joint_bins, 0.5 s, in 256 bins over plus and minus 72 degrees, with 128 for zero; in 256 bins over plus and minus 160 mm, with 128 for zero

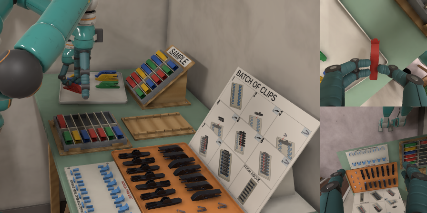R joints 130 88 -62 114 124 -112 -25, 382 -255 1113, 0 0 -100, 0 100 0, 126, tips 0 -75 146, 12 74 147, -12 74 147. L joints 128 107 -107 130 -82 76 -89, 377 351 874, 0 1 -100, -71 -70 -1, 13, tips 0 16 130, 12 -14 131, -12 -14 131. Torso joints 389. Base. Camera 313 -1398 1545, 21 89 -40, 98 -20 5

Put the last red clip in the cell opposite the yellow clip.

128 128 128 128 128 128 128 255 128 128 128 128 128 128 128 128 128 136 93 129 140 129 119 138 0 128 126 126 128 130 127 128 130 127 128 128 128 128
